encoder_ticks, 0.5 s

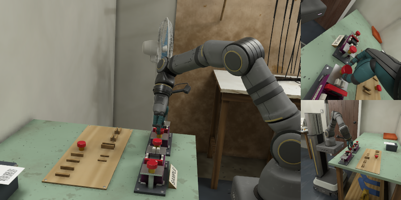R joints 22 31 -26 85 42 91 -133, 413 -194 85, 0 -1 -100, 22 98 -1, 11, tips 12 22 104, 14 56 105, 6 36 59. Torso joints 436. Base. Camera 386 771 485, 6 -95 -30, -99 -8 6
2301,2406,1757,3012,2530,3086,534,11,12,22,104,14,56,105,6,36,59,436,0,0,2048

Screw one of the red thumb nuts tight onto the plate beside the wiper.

2167,2110,1683,3396,2601,2523,1109,0,15,44,96,16,37,98,5,36,55,436,0,0,2048
